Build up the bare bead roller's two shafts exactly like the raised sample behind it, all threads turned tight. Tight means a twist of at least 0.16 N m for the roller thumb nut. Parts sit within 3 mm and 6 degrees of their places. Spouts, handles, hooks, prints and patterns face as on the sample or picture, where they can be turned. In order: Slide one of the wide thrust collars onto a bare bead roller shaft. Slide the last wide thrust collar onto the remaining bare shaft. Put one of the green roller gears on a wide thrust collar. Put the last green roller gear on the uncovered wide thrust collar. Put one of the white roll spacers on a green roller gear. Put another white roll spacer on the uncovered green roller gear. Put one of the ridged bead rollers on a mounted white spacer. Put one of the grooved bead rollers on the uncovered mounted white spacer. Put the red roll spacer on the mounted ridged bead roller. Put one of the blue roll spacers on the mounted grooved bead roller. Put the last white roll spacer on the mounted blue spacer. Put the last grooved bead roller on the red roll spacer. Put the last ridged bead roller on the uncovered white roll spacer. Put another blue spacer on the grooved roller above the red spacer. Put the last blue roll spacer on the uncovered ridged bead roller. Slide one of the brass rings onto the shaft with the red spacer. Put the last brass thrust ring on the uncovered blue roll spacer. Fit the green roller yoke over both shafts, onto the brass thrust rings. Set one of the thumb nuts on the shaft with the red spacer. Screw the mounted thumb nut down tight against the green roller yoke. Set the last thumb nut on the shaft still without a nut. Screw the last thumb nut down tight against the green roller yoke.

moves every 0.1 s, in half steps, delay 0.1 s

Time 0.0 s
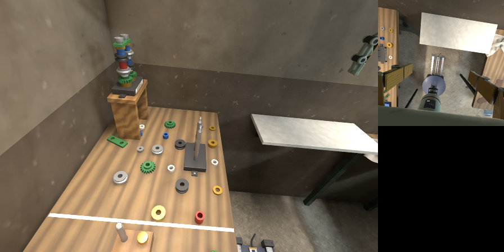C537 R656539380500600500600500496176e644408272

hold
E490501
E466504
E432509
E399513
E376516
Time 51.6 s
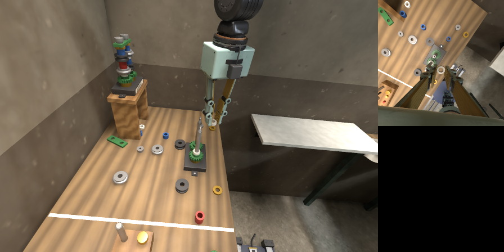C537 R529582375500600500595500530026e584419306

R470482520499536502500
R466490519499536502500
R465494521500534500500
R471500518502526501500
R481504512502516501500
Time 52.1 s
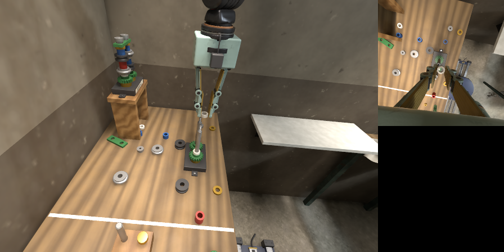C537 R521580380501600500600499499026e579422309

R490502506501508503500
hold
hold
hold
R502514501
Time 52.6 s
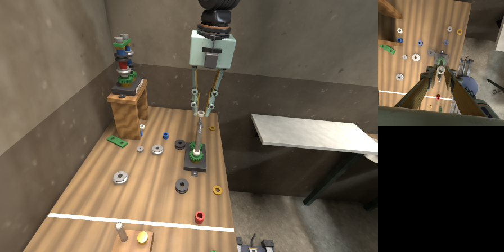C537 R520580381500600500600500495026e579423309

R502530501
R500542500
R500546500
R500556500
R499568502
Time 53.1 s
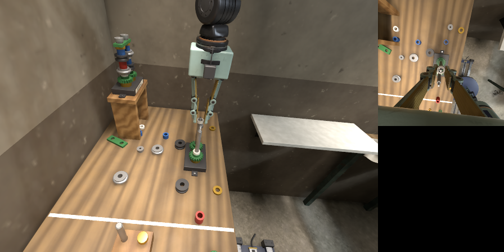C537 R520591381500600500600500496026e575427314

R500582500
R500588500
R500584500
R501572498
R501550498
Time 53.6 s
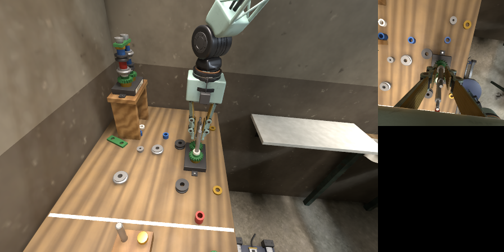C537 R520613381500600499600500496026e567437324

R500528500502500501515
R500510500
hold
hold
hold
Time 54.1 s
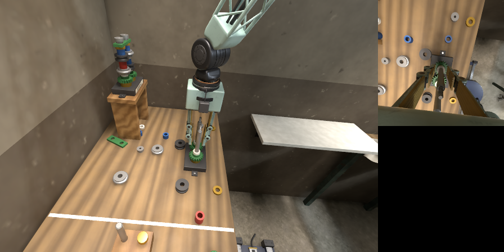C537 R520617381500600500600500496041e566439325

hold
R500480500
R500456500
R500422500
R500400500
R500388500
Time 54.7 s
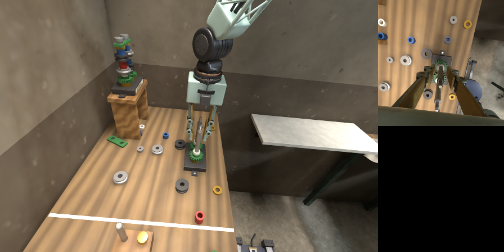C537 R520605381499600500600501496041e572431318

R498386499
R489392496499500497500
R475404488499500497530
R443450471
R414498457
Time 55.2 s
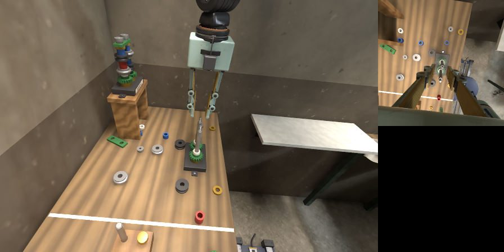C537 R516577379500600501600501495046e577422306

R402532450
R405542449
R408550451
R409558454
R412564456
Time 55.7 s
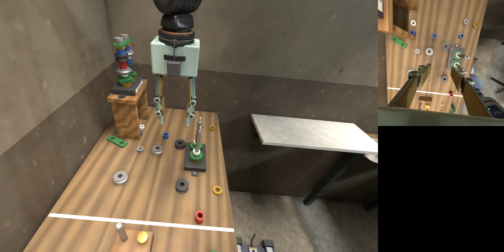C537 R492586366502600501600498495071e559430305

R417568456
R417572456
R419572457
R420572458
R421574456
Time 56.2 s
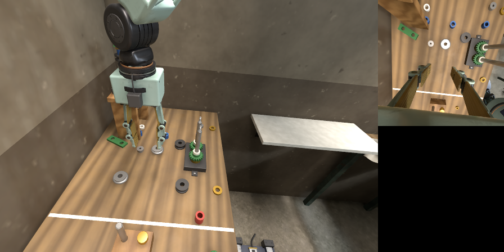C537 R470604354502600501600498495071e540443304

R420574458
R424570460
R439556469
R459538479
R481520489
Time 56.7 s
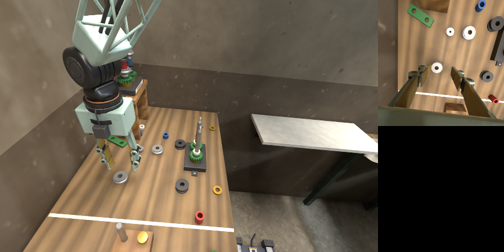C537 R451621345502600501600498496071e525457302

hold
R499500502
hold
R500504500
R500522500499500502500
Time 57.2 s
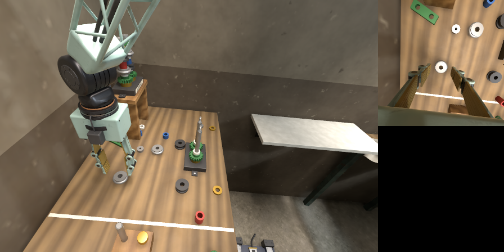C537 R450622344500600501600500496071e524457302

R500542500
R500552500
R500546500
R500526500
hold
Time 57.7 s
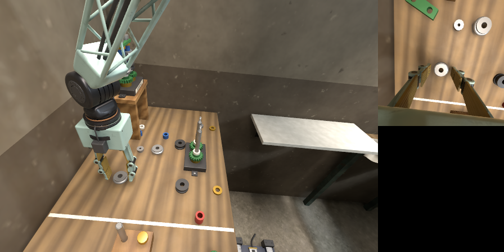C537 R450632344500600500600500496071e521463305

hold
R500498500500500500468
hold
hold
hold
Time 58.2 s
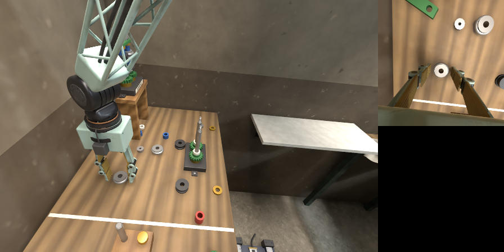C537 R450633344500600500600500496067e521462305

hold
hold
hold
hold
R502480501
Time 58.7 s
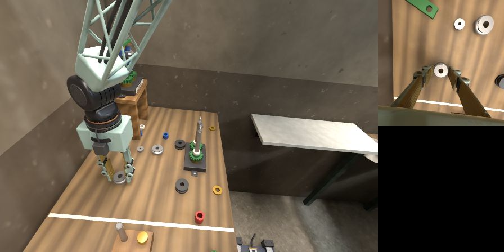C537 R450633344500600500600500496052e521462305

R506458501
R525428508
R546414516
R570412522
R582422527
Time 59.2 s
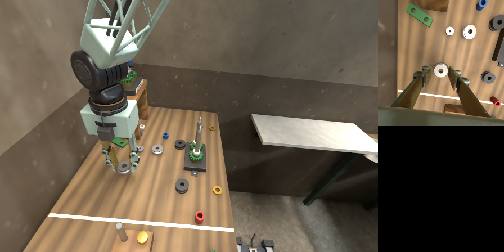C537 R459615347499600501600501496052e533449303

R587430530
R588430528
R587430530
R587428530
R587428530
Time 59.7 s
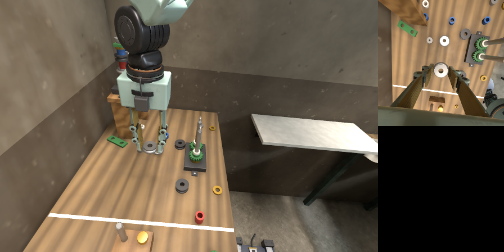C537 R482597355498600500600502496052e553433302

R590430529
R590436532
R595442532
R600456535
R601472533
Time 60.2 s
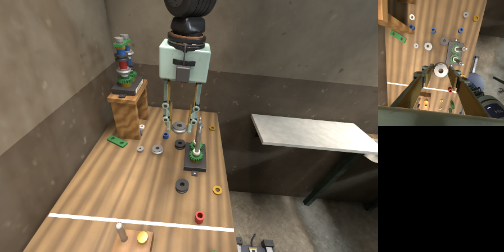C537 R506581363498600500600502496052e573421300

R581488529
R556498519
R529502510
R510502503
hold
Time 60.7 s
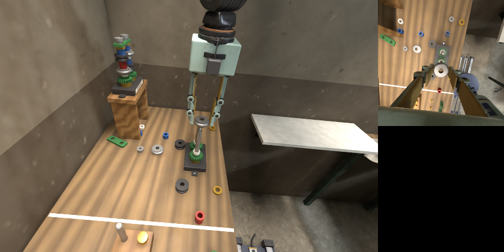C537 R519580367499600500600501496052e580418301

hold
R500516500
R500534500
R499548502
R500552500
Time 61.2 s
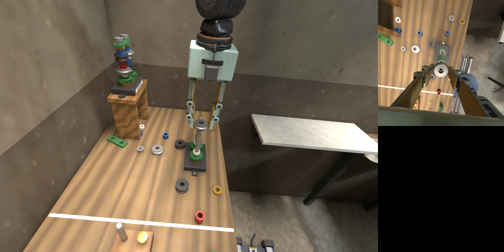C537 R519586367500600500600500496052e577421304

R500570500
R500590500
R500596500
R500588500
R500564500
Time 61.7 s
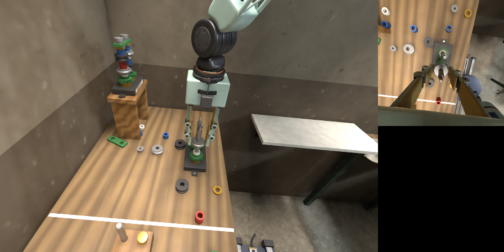C537 R519609367500600499600500496052e568431315

R500540500502500501514
R501514498
hold
hold
hold
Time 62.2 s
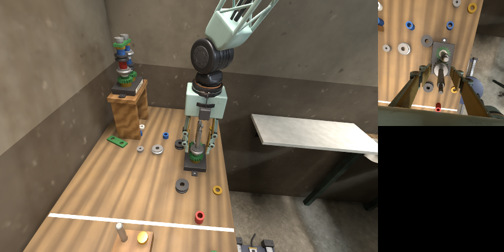C537 R519614367500600500600500496066e566433317

hold
R500480500
R499454502
R500420500
R500398500
R500386496
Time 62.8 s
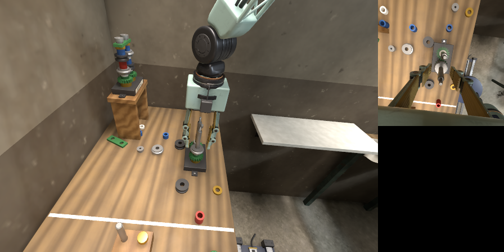C537 R519602367500600501600500496066e572426309

R495394488
R483440462
R470494436
R467550430
R472584437
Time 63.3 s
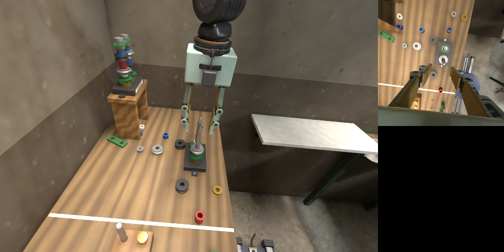C537 R515587358500600501600500495066e574420299

R477600445
R477602447
R477600447
R478596450
R484576460
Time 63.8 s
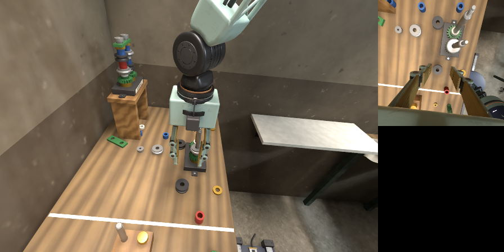C537 R508613343501600501600499495066e557431303

R491552472
R495524485
hold
hold
hold
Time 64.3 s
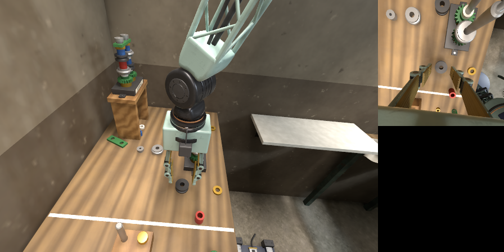C537 R506622338500600501600500495066e552434304

R500524500
R502546501
R499556502
R500544500
R500524500
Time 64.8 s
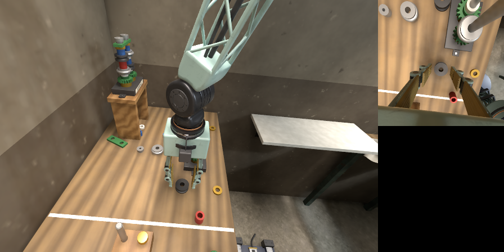C537 R506631339500600500600500496066e546441308

hold
hold
R500498500500500500469
hold
R500500500
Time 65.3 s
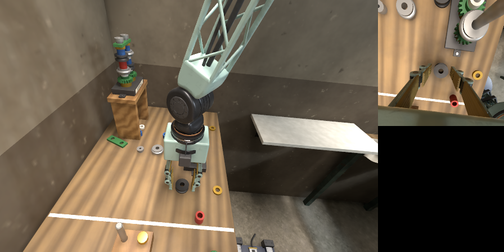C537 R506633339500600500600500496066e546441309

hold
hold
hold
hold
hold
R500484500
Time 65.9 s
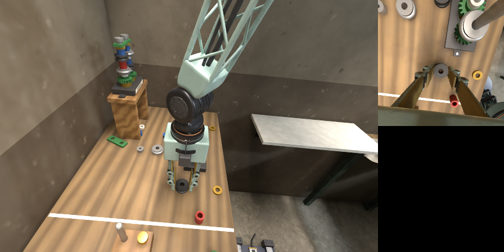C537 R506633339500600500600500496047e546441309

R500462500
R502430504
R502408508
R505394512
R504394516
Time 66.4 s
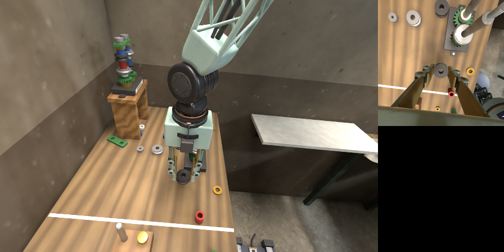C537 R507614340500600500600500496047e557430301

R504396521
R506396522
R508398526
R510402534
R515418553
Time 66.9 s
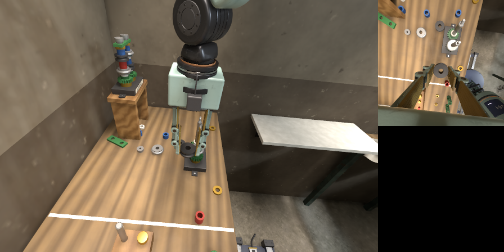C537 R509587346500600500600500496047e573418293

R522438573
R525468591
R530490599500500500500
R531506602
R530510596
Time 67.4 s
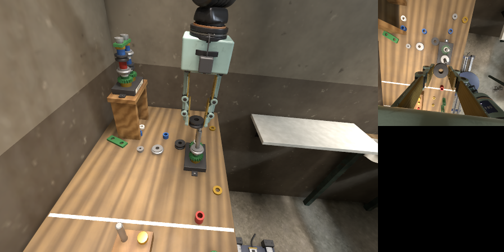C537 R516579369500600498600500496047e578420303

R521510575
R516506549
R507502523
hold
R500500500
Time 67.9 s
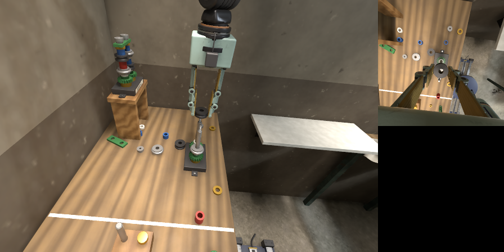C537 R520580381500600499600500496047e579423310

hold
R500502500
R500516500
R500534500
R499548502
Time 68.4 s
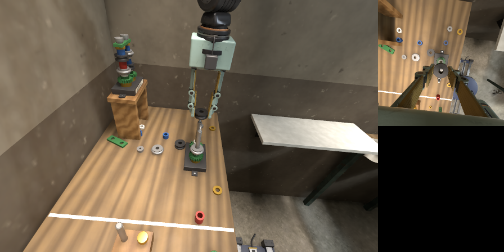C537 R520584381500600500600500496047e578424311

R499554502
R500570500
R500588500
R500598500
R500590500
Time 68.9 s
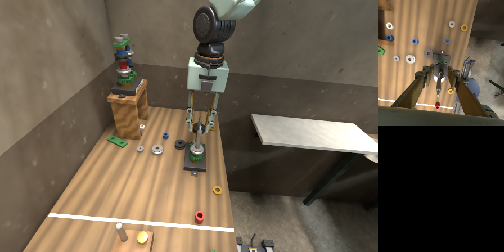C537 R520605381500600499600500496047e570433320

R501564498
R501538498502500501514
R501514498
hold
hold
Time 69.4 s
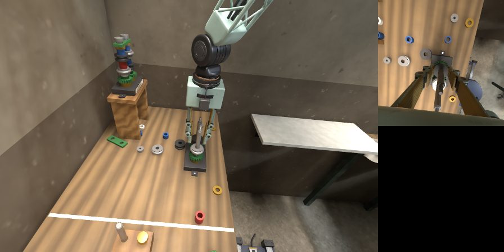C537 R520614381500600500600500496056e567437324

hold
hold
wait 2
R499482502
R499460502
R500428500
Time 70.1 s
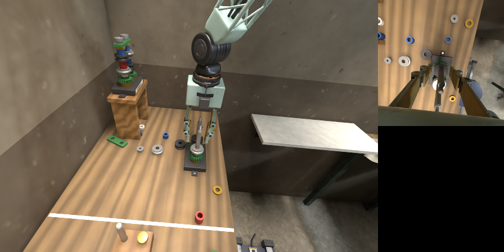C537 R520610381500600500600500496062e568435323

R501406498
R502392497
R501396491498500499484
R499418467
R500444437
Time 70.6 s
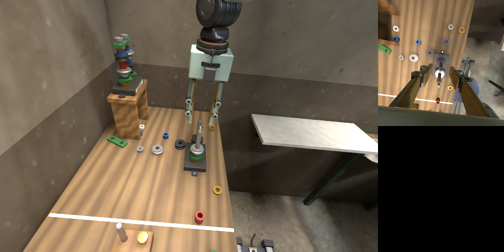C537 R520585378499600500600501496054e578423310

R502484413497500498500
R501520403
R502546402496500500500
R502552402493500500500
R503556407
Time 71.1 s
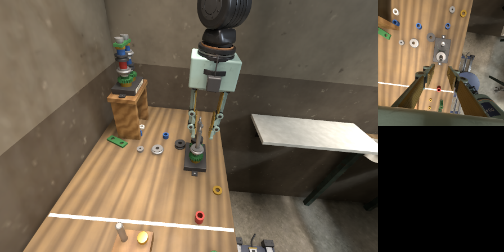C537 R520590354500600499600500496045e577418298

R501562410
R501566410496500500500
R502568413493500500500
R503568416
R502566418495500501500
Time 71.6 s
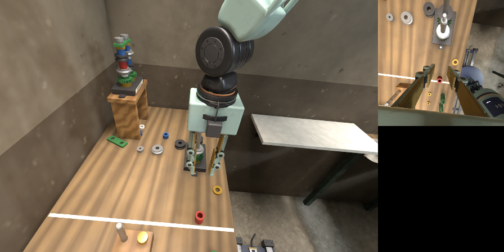C537 R521607331500600496600500496045e568421295

R502566418495500501500
R501564422
R502550437495500501500
R501534459
R502514480
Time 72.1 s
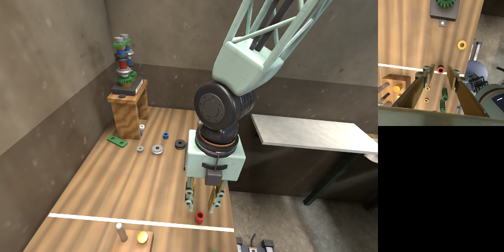C537 R521622313500600494600500496045e556427294

hold
hold
hold
R498520499
R498538499
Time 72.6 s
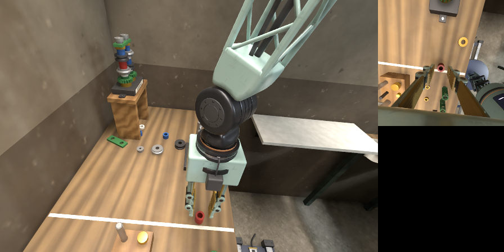C537 R521623312499600493600500495045e555428295

R498544499
R502534497
R501520498
hold
hold
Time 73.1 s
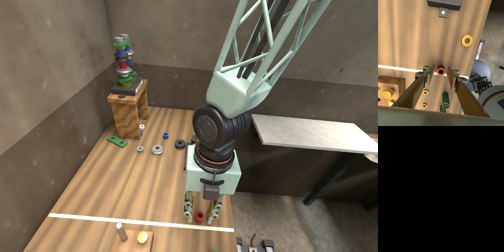C537 R521631311500600493600500495045e549434299

R500498500500500500469
hold
hold
hold
hold
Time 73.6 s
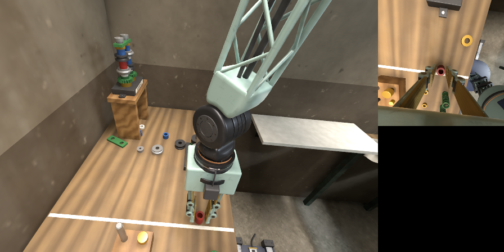C537 R521631311499600493600500495025e549433299

hold
hold
hold
R499480502
R500458507
R500430523
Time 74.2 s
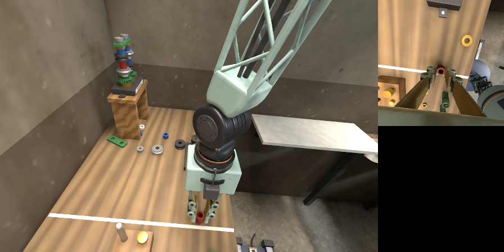C537 R521628312500600493600500495025e553431297

R497414545
R498410563
R498418575
R497422581
R497420581
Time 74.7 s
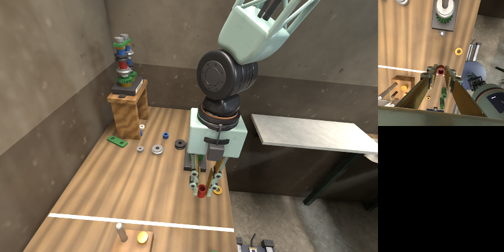C537 R520607326499600492600501495025e570420295

R497422581
R497422581
R497424584
R496428586
R496442595
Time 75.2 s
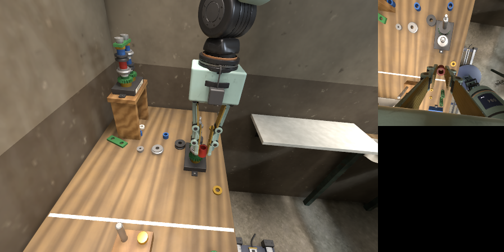C537 R520586348499600492600500495025e580417297

R496458597
R496480583
R496496558
R497504529
R498502511
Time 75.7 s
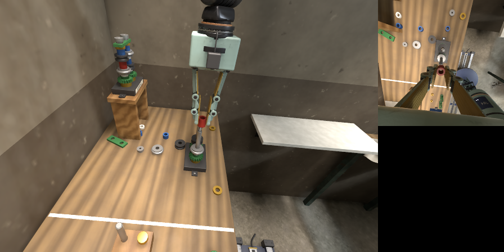C537 R519578367500600491600500495025e580420305

hold
hold
R500514500
R500530500
R498544499
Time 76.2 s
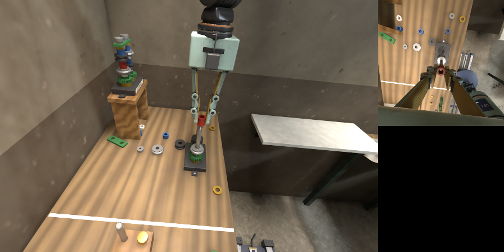C537 R519580368500600493600500495025e579421306

R498548499
R500562500
R500576500
R500584500
R500576500
